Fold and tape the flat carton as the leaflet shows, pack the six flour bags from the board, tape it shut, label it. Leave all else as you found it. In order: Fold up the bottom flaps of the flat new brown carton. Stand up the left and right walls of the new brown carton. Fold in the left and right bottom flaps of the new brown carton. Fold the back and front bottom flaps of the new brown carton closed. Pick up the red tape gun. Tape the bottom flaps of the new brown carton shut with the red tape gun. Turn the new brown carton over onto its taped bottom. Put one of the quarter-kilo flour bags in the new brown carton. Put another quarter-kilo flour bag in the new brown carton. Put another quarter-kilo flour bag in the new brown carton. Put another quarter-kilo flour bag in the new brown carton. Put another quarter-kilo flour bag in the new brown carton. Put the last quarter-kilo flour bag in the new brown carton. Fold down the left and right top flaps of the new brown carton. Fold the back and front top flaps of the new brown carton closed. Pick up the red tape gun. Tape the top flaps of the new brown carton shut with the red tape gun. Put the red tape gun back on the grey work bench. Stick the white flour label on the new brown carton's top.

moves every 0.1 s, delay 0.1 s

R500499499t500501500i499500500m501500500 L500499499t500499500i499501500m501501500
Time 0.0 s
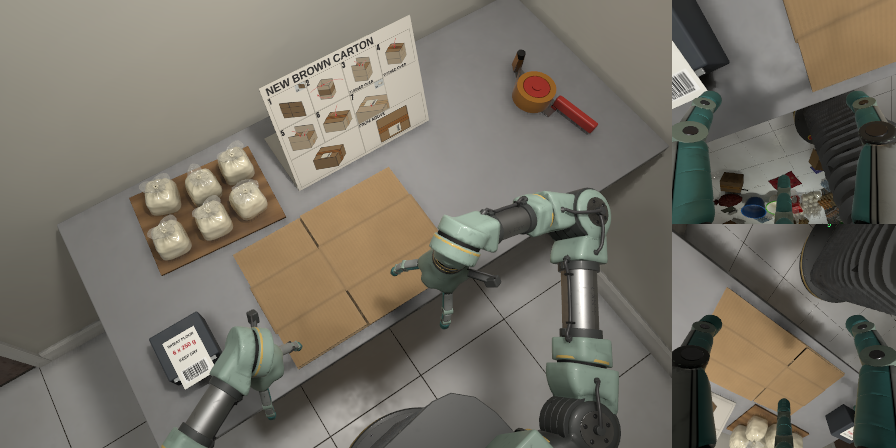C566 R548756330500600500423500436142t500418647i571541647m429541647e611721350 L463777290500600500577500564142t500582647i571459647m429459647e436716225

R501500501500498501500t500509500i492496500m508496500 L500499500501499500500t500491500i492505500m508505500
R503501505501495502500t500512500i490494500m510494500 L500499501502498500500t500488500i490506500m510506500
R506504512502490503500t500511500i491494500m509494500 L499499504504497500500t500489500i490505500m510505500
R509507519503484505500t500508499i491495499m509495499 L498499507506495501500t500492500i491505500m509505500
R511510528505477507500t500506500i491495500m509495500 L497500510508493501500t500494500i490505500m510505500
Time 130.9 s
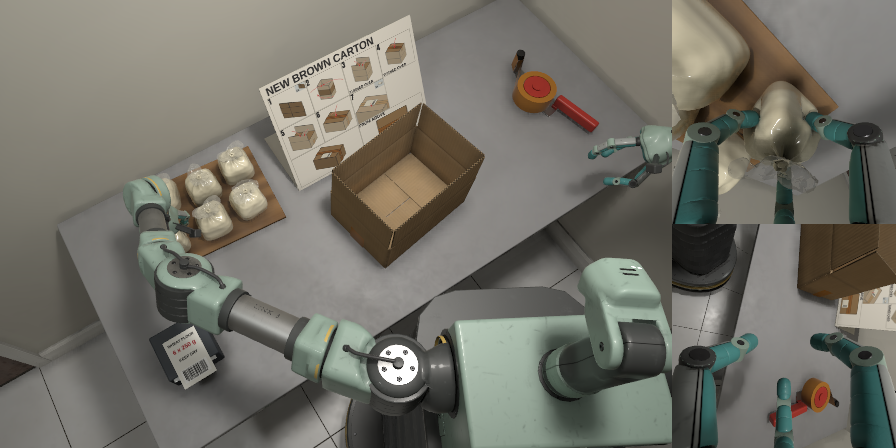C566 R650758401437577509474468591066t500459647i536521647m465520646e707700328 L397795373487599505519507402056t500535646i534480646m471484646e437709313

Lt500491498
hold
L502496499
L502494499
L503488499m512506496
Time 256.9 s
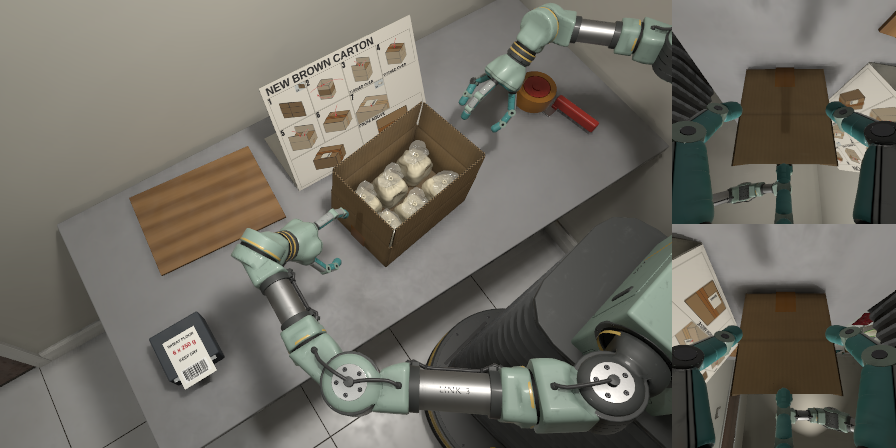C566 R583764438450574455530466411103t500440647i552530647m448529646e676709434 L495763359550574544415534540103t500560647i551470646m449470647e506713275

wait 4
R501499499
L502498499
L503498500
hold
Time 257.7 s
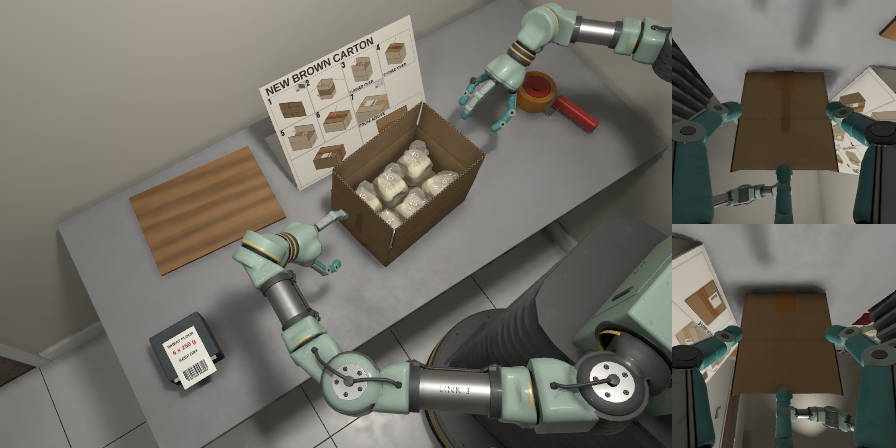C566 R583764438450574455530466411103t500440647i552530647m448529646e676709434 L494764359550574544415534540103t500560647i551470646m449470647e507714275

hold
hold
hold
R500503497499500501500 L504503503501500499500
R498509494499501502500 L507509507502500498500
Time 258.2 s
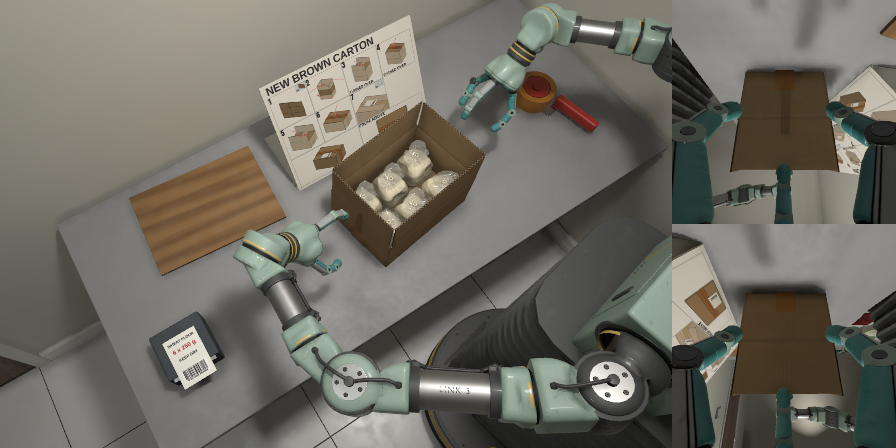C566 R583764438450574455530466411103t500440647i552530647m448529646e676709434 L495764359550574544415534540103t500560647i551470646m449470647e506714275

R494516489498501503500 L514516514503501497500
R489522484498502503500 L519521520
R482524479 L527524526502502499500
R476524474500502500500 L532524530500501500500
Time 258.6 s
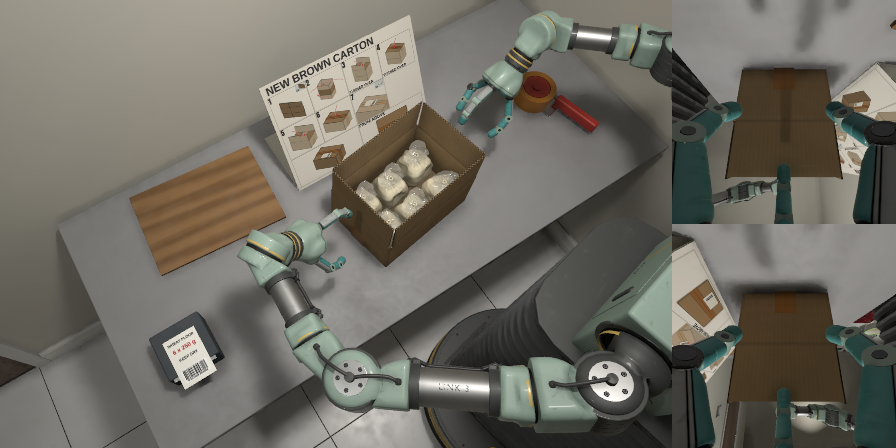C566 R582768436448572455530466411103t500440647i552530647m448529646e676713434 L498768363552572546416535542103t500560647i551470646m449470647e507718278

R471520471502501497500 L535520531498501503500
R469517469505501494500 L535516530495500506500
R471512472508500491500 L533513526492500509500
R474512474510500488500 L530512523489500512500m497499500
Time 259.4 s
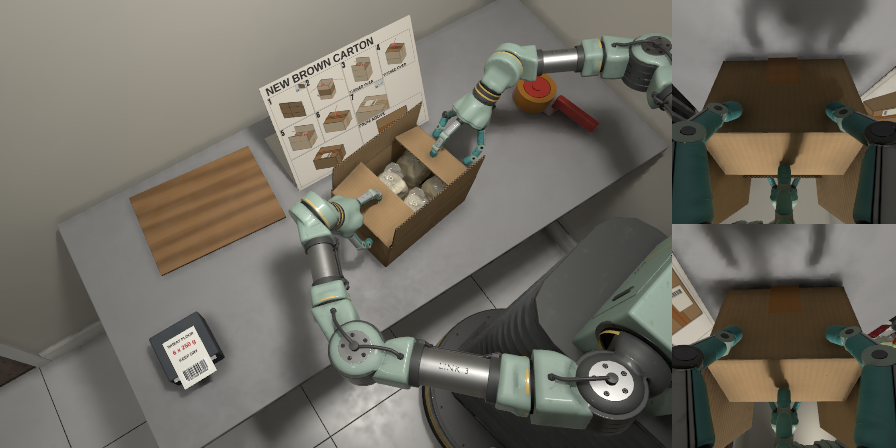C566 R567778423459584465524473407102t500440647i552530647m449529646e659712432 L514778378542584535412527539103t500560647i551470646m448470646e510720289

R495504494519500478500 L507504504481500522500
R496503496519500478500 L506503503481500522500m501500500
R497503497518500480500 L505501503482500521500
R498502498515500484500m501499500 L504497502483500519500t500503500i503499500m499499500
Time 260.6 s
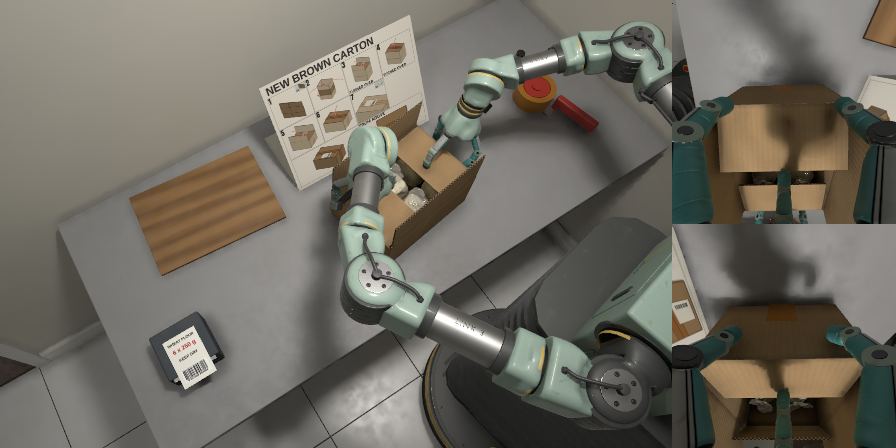C566 R566780420477595481520485403105t500440647i552530647m446530646e648703430 L516764380500600501406500534127t500570647i561465647m436463647e514695309

R511497496490500512500m504499501 L499458520504513505500t500507500i509495500m495497500
R509498496493500509500m504499501 L498467525505517507500t500503500i503499500m501501500
R507499496495500506500 L498477532506521508500t500507500i505497500m497498500
R506499496496500504500m503500500 L499484536506522508500
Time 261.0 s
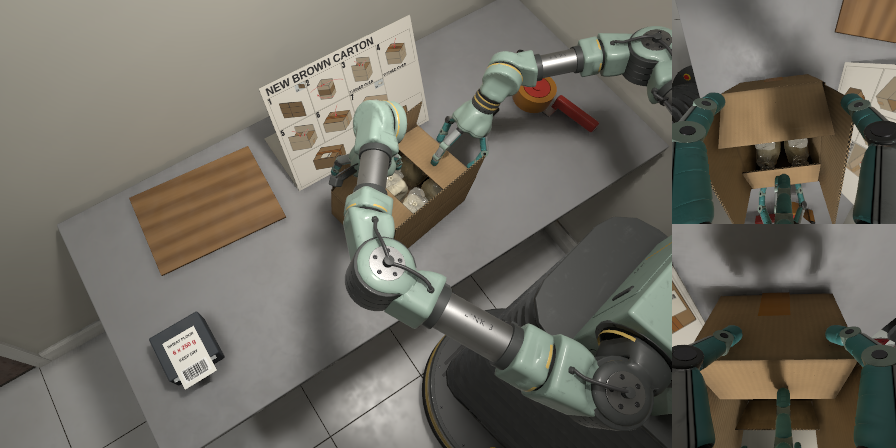C566 R569779419464588469523476406103t500440647i552530647m448529647e659709432 L516750385496600504410495544142t500577647i569460647m431460647e517687312

R504499496497500503500 L504492542505523507500
R504499496 L509500546504522506500
L514512547502520505500
Rm501501500 L517523544501516504500
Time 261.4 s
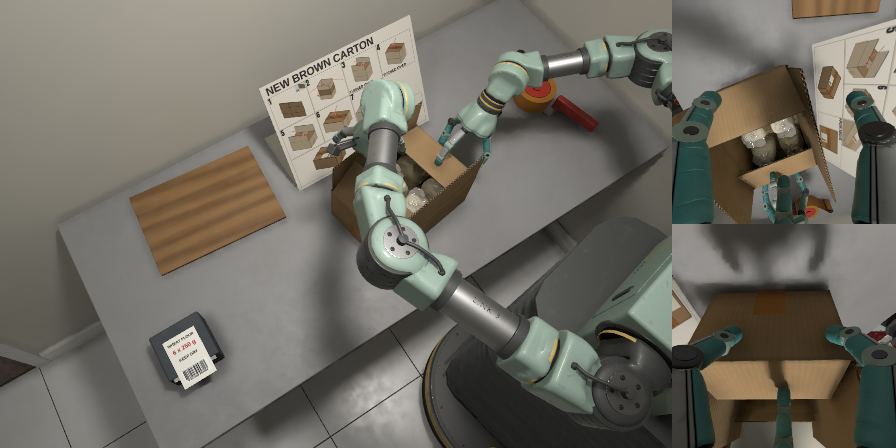C566 R571779418460585466524474406102t500440647i552530647m450529647e663711433 L517746398490599511424486563142t500582647i571459647m429459646e522685321

L518533535501512503500
L517539526
R501497499 L515541518501504501500
R501493499m500501500 L514540513
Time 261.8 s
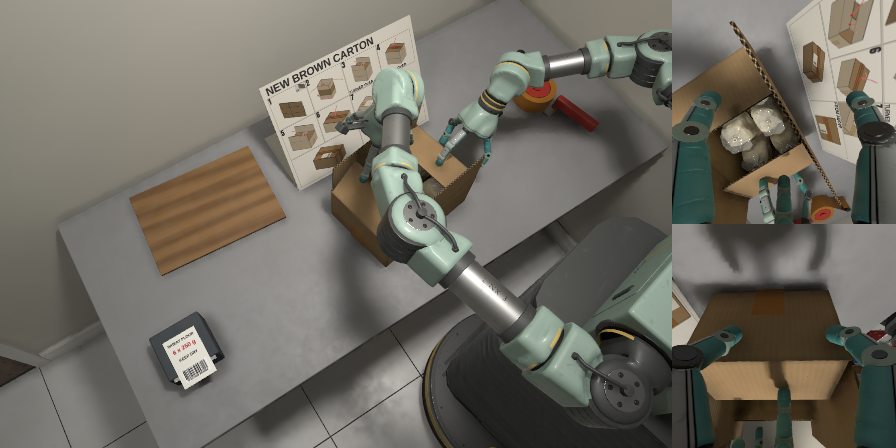C566 R571779418460585466524473407103t500440647i552530647m449530647e663711433 L522755411489599513435483574142t500582647i571459647m429459646e530691332

R503486501501500499500 L514536510
R505478502502500498500 L513531508
R506466503504500496500 L510525504500500500500
R506455503506500494500m499500500 L508521501
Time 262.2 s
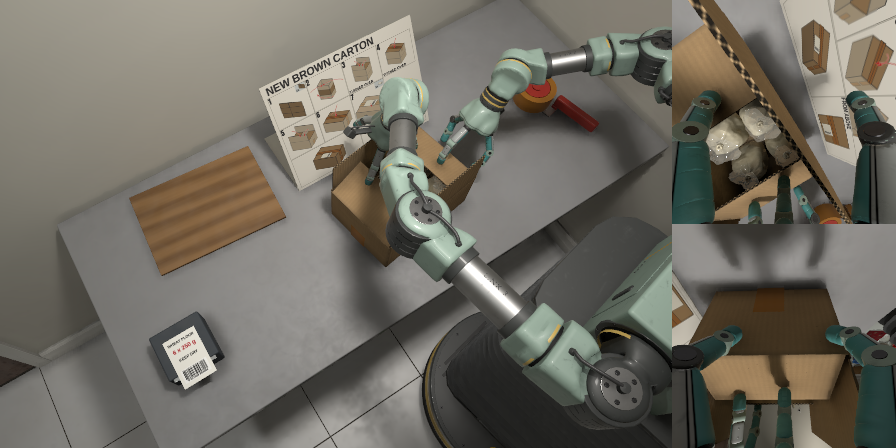C566 R572776418460585466523474406103t500440647i552530647m450530647e664709433 L526767415489598513436483575142t500582647i572459646m428459646e534699337

R505445501508501491500 L505515498
R504440497510502489500e485444496 L504511497i497500501
R505441488513505489500e486444494 L503507496
R506447480514508491500e488446492 L503504496i496499501m501500501
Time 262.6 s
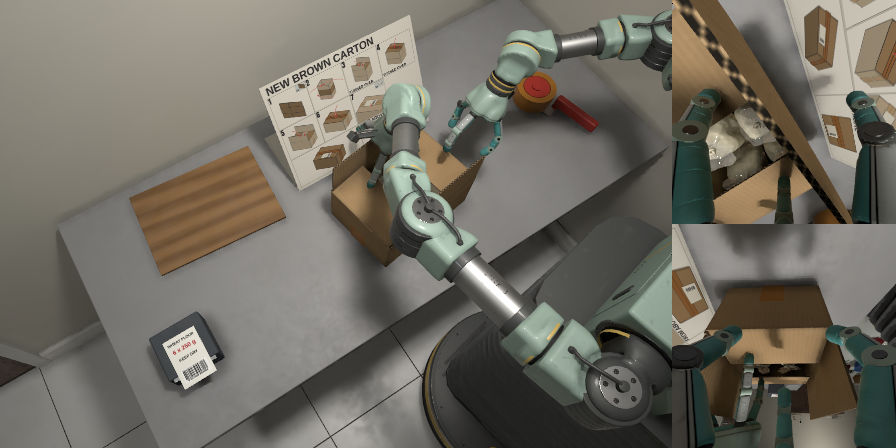C566 R573761420467590473521479405103t500440647i552530647m449530647e663697433 L528772416489599513436483575142t500582647i573460646m429459646e535702338

R509458469515513494500e493456492 Lm501500500
R511470464514516498500 Li496498501
R509481470511513500500 L502501497
R506490481 Li496498501m501498500
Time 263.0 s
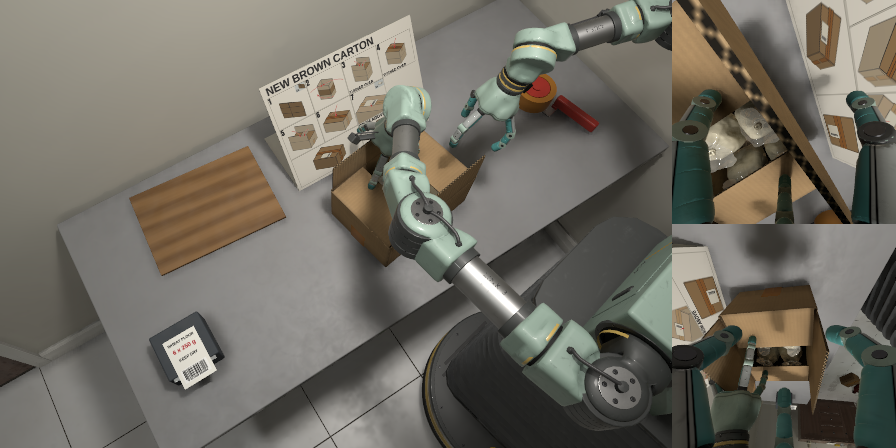C566 R576747413472596490509492401103t500440647i552530647m449530647e661681431 L528773415489599513436483575142t500582647i572460646m429460647e535703338

R502495491
hold
Lm501498500
Lm501498500
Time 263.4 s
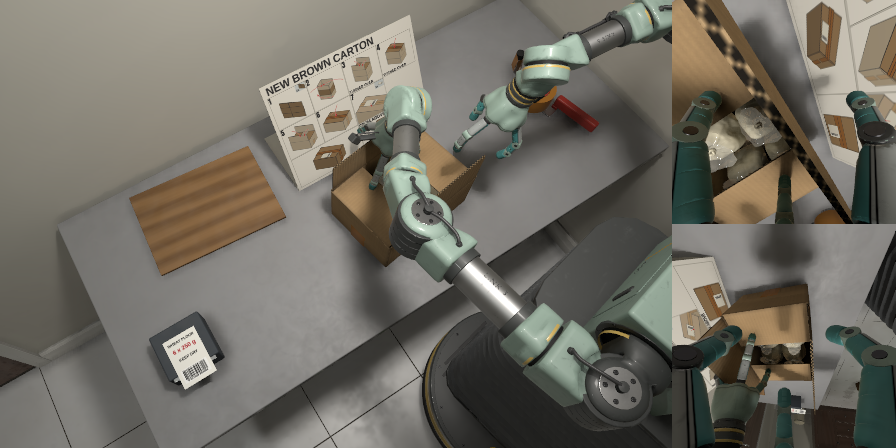C566 R577745409471596498502498400103t500440647i552530647m449530647e661678430 L528773415489599513436483575142t500582647i571459646m429460647e535703338

R501498495501501500500
R503497482505507501500
R506496467509513502500 Lm501498500
R506497453513518503500
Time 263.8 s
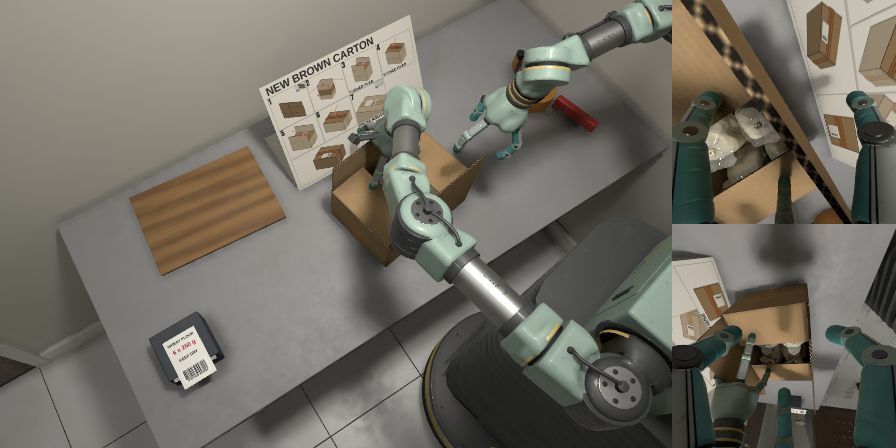C566 R577745408471596499500499400103t500440647i552530647m449530647e660678430 L528773415489599513436483575142t500582647i571459646m429460647e535703338

R505500445515520504500 Li496500501m501498500
R502505443515520506500 L501500497
R498512444514520506500 L501500497502500501500
R493519452512517505500 L501499497503500502500
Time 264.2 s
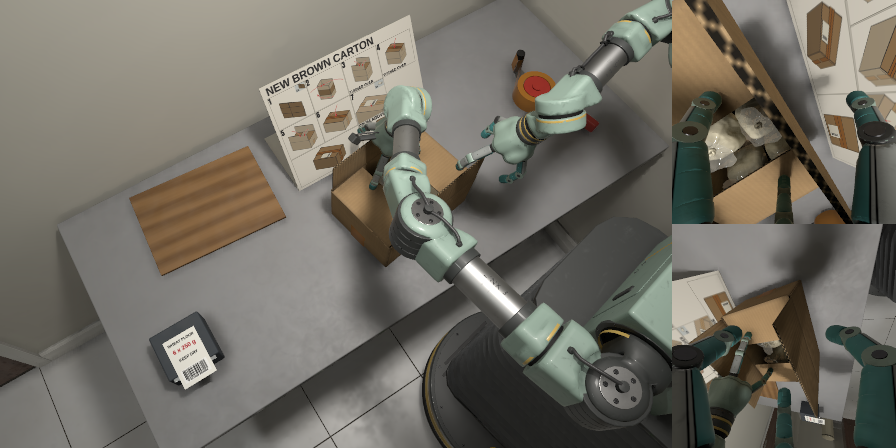C566 R579745394470593519481513403103t500440647i552530647m449530647e649671425 L528773415489599513436483575142t500582647i571459647m429459646e535703338

R487525461509514504500 L502499497505500504500
R482529475506509503500e448515473 L502497496508500507500i497500501
R478529488 L503496496510500509500i498500501m502498501
R477525502 L504496496511500509500
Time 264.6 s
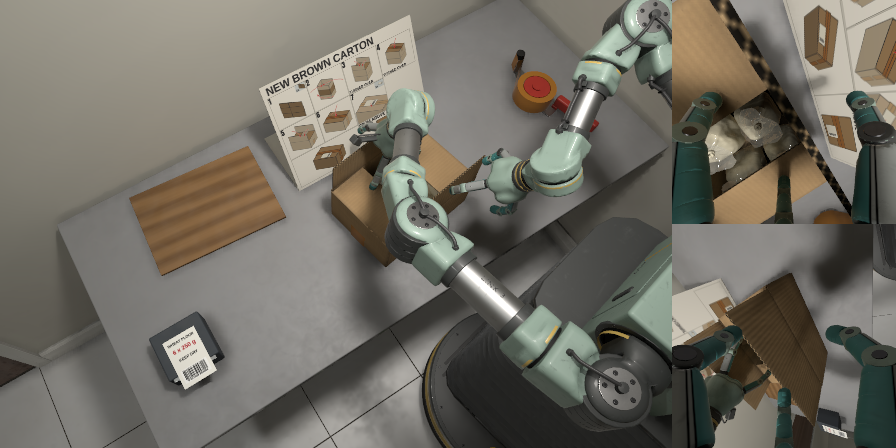C566 R575752381470589534465523409103t500440647i552530647m449530647e628672415 L528773415486598517437478574142t500582647i570459647m428459646e533702336

R477520511 L504496496511500509500
R479515518 L504497496510500508500
R480514520 L503498497507500506500i499501501
R481515522 L502499498505500504500m502500500
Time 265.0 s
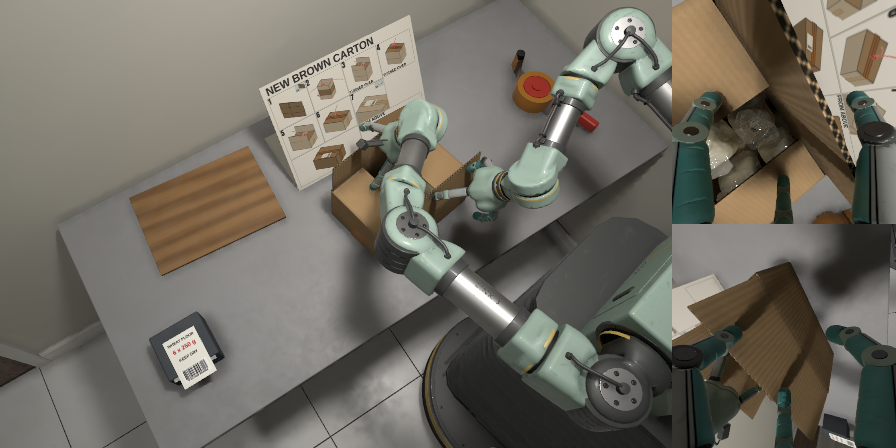C566 R568759383470588536463524410103t500440647i552530647m449530647e623677413 L529771414477593527440464571142t500582647i570458647m429458647e528701331

R481518521500500500500
R483522520m498499500 L500501499501500501500
R486524518 L499502499499500499500
R488527516 L499502499497500498500i498501500m501500500
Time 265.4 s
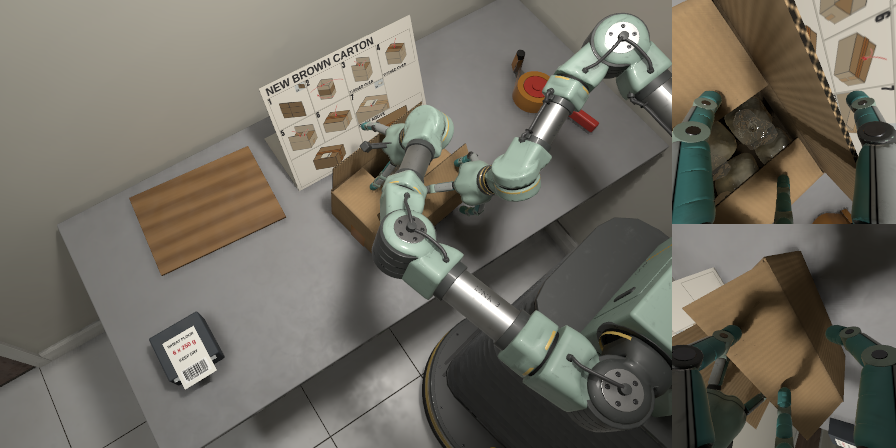C566 R562764389469588536463524410103t500440647i552530647m450529646e623682415 L529770414474591531441460570142t500582647i571459647m430458647e527701329

R490528514m498501500e497520501 L499502499496500497500t500500499
R492527511e496520500 L497500498495500496500
R494524509m499501501 L496497496494500495500
R496519506m499501501 L493492491493501494500
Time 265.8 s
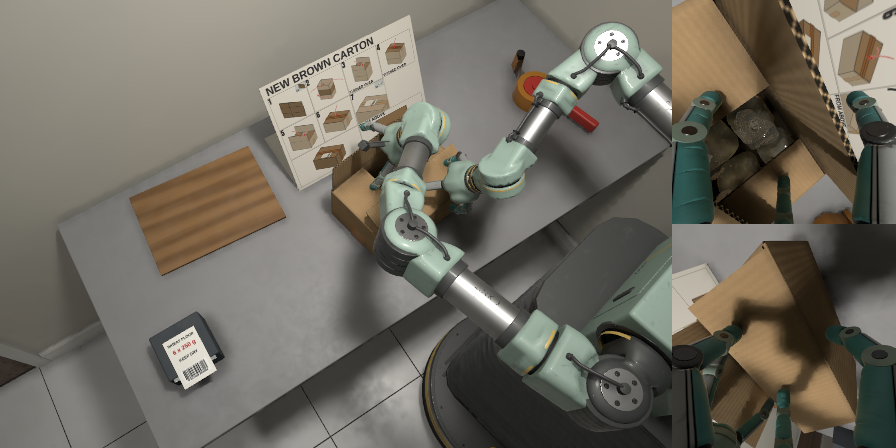C566 R559772393469588536463523410103t500440647i552530647m448529646e622688415 L529771414477593528440464571142t500582646i571459646m429459646e528701330

R497514504 L491486486493503494500m500501500
R499509502 L490482481493508495500t500500501i501500500m499501500
L489481477494512496500
L489482475494518497500
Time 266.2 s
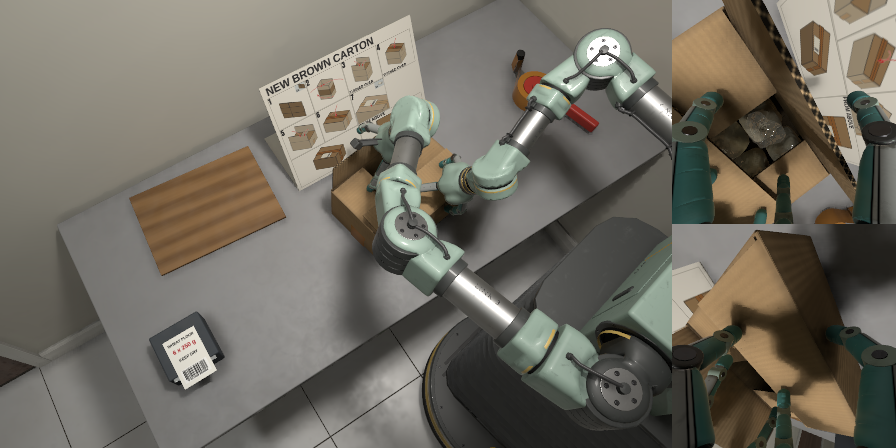C566 R557776395469588536463523410104t500440647i552530647m447530646e622692416 L526769411483596521440473575142t500582646i570460647m430459647e527699330

Rm501500501 L489484474495521498500i501500500
L489486473495524498500
Rm502500501 L489487473495526498500
L489488473495527498500
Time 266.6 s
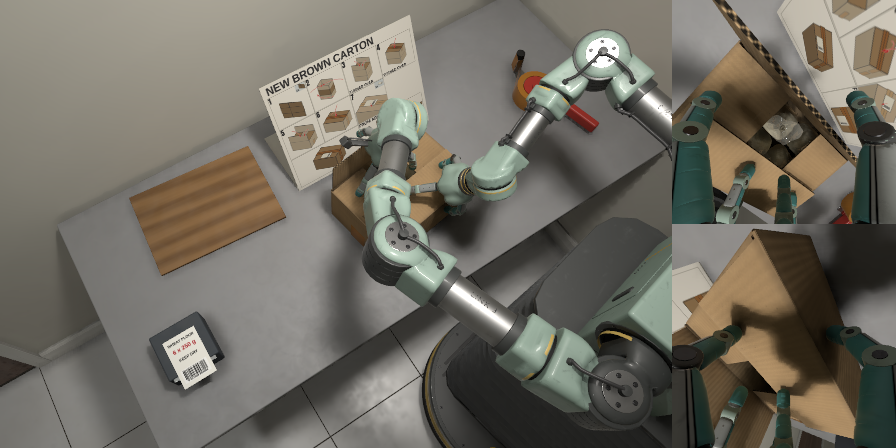C566 R557777395469588536463523410105t500440647i552530646m447530647e622692416 L523764404489598518456479587142t500582647i571459647m429459646e523695323

Rm502500500 L489488474495527498500
L490490476496527499500
Rm503500500 L492492477495527499500
L493495480495527499500
